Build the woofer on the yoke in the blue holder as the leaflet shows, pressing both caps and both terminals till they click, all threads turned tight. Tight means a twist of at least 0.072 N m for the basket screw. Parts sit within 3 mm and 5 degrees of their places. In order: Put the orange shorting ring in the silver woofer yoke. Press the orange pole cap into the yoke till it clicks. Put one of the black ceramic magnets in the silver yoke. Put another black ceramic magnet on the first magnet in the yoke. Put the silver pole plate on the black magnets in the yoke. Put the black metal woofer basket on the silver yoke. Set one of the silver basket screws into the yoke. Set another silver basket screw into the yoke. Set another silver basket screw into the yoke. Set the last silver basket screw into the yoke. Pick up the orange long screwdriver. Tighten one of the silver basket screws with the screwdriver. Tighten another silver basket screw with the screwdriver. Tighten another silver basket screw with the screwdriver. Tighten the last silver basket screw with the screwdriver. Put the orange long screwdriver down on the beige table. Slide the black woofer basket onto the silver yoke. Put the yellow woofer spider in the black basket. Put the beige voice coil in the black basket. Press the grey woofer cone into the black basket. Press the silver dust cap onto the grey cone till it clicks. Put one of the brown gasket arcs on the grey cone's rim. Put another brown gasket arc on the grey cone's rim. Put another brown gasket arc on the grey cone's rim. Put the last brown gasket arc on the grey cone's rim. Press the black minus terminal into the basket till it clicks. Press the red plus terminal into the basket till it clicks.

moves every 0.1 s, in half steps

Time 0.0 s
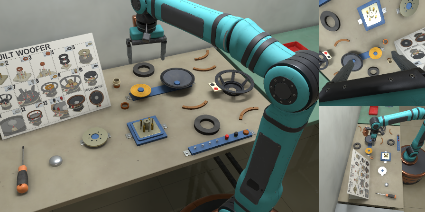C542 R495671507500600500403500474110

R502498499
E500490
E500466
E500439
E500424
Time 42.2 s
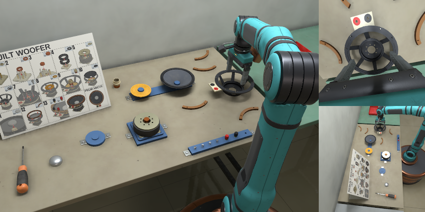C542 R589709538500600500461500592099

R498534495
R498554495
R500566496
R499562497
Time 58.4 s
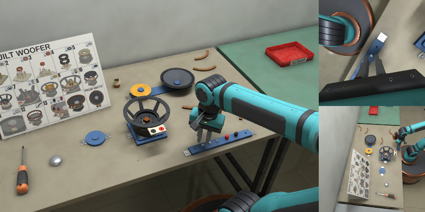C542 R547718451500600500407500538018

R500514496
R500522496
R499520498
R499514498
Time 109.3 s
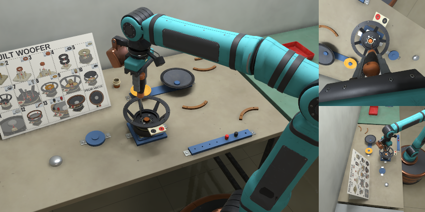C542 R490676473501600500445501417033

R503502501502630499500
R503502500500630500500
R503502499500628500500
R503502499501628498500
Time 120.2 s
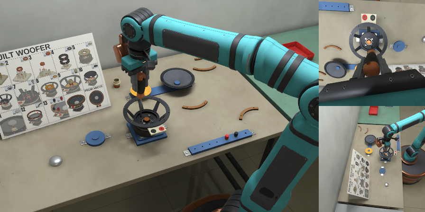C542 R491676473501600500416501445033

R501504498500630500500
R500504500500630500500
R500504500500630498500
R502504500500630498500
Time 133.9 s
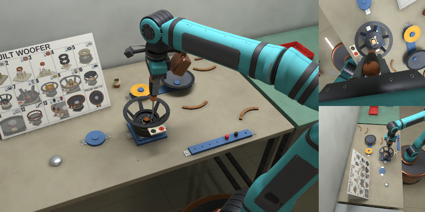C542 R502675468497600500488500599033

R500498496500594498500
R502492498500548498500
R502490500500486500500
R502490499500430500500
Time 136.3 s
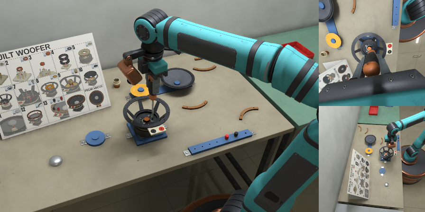C542 R501674468502600502560500420033

R504498495500372500500
R503500497500398500500
R503508498500442500500
R502510499
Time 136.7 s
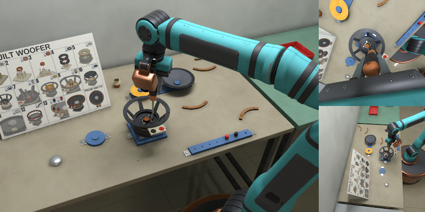C542 R502675468500600502596500473033

hold
R501502498499500498500
hold
hold
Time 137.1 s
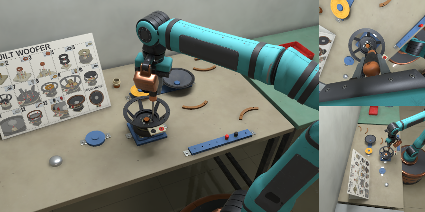C542 R502675468500600502597501475033

R502502499499546498500
R500502500499592498500
R500502500499622498500
R500502500500628500500
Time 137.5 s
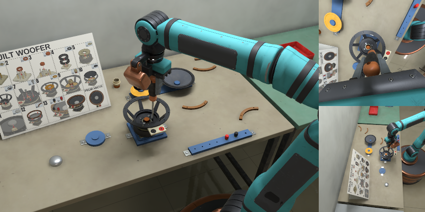C542 R501675468501600501576500435033

R502502499502630499500
R500502500501630498500
R500502500501630498500
R502502500500630498500
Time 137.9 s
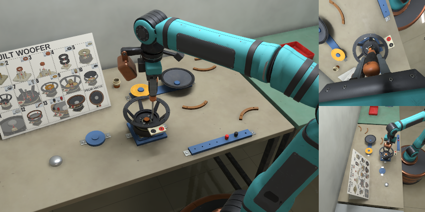C542 R501675468502600500504500400033

R502502500500630500500
R502502500500630500500
R503502501501630497500
R503502501501630497500
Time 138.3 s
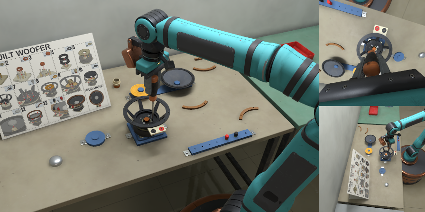C542 R501675469501600498429500429033

R503502500500630497500
R504502501501630498500
R504502500501630498500
R504502499500630498500
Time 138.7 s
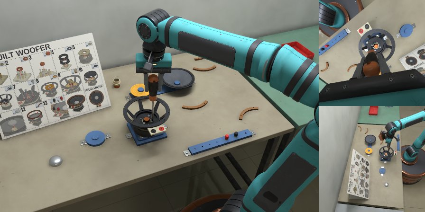C542 R502675469500600497400500504033

R504502498500630498500
R503502497500628498500
R503502496501628497500
R502502496500630497500
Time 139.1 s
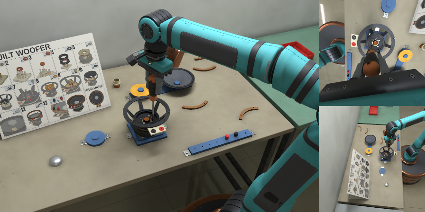C542 R502675469498600498435500576033

R503502497500630497500
R504502497500628500500
R504500495500622500500
R502494496500588498500
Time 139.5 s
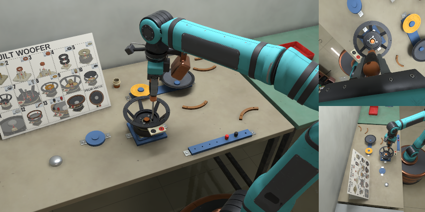C542 R502676469497600500511501599033

R502488498500542498500
R502486500500476498500
R502490499500422500500
R500496500500386500500
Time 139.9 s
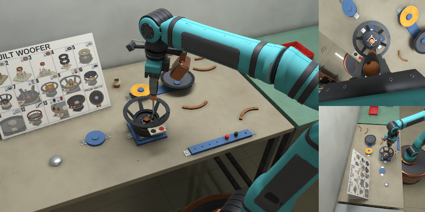C542 R502674469498600499508501600033

R500498500500376500500
R498498500502374500500
R498498499501374503500
R498498499502372501500
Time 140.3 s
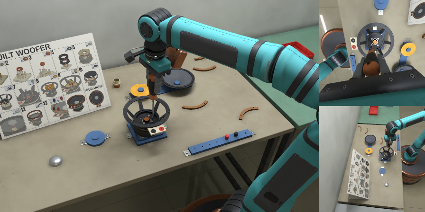C542 R502674469499600498433500575033

R499498499500372500500
R499496498500372500500
R499496498500374500500
R500498498500374500500
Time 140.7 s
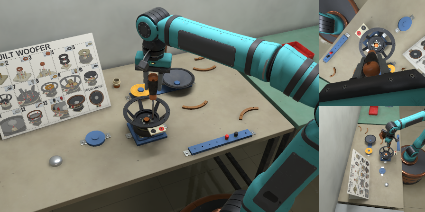C542 R502674469501600498400501501033

R500498496500372500500
R498498498500372502500
R500498496499372502500
R501498496499374502500
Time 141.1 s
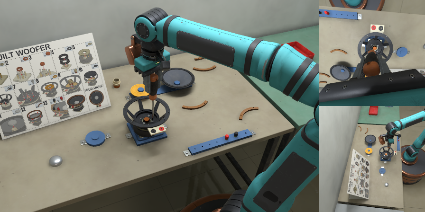C542 R501674469502600499431500428033

R502498496500374500500
R501496497500372500500
R500496496500372500500
R501498496500372500500
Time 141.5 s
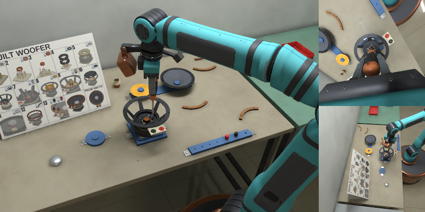C542 R501674468502600500506500400033

R504498496500374500500
R505498497500372500500
R504498497500372500500
R504498498500374500500
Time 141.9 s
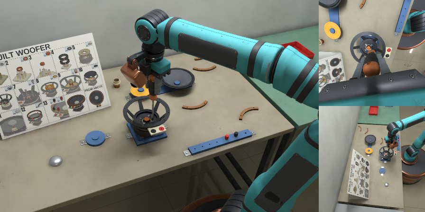C542 R502674468501600502578501437033

R503502497499406498500
R504508498499450498500
R501510497
hold
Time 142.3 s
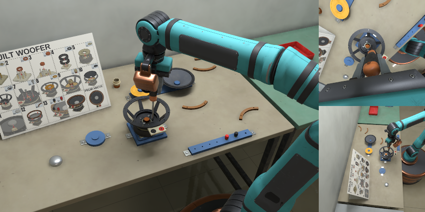C542 R502676468500600502597500475033

R501502498500500500500
R501500498
hold
R501500498500502500500
R501500498500534500500
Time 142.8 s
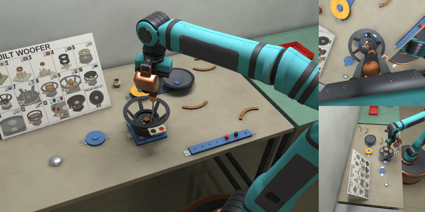C542 R502676468500600503596501474033

R500500500500578500500
R500500500499612498500
R500500500499626498500
R500500500500630500500
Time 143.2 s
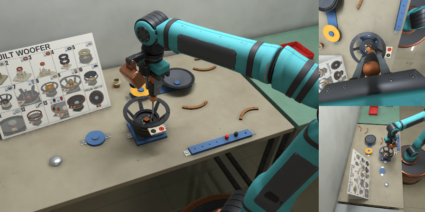C542 R501676468502600501558500418033

R501500498500630500500
R500500500501630498500
R500500500501628498500
R502500500502628498500
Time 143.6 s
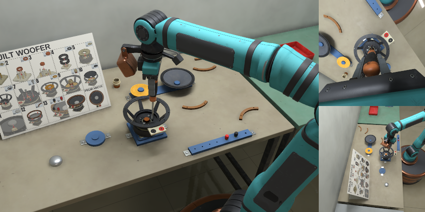C542 R501676468502600499478499402033

R502500500502628500500
R502500499502628499500
R503500501502628499500
R503500500501626499500
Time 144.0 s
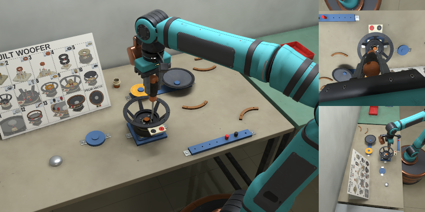C542 R501676469501600498413499450033

R503500500501626498500
R503500499501628498500
R504500499500628498500
R504500500500628498500
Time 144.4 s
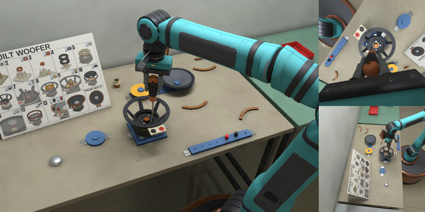C542 R502676469499600498404499529033

R504500499500626498500
R504500498499628498500
R503500498501628497500
R503500497500628497500
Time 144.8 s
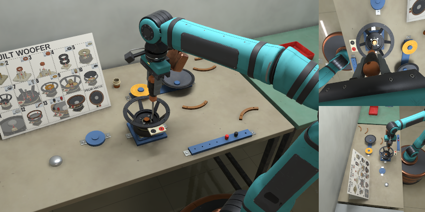C542 R502676469497600499457500590033

R502500497499626497500
R503500497499626497500
R503496496500598498500
R502490498500554498500
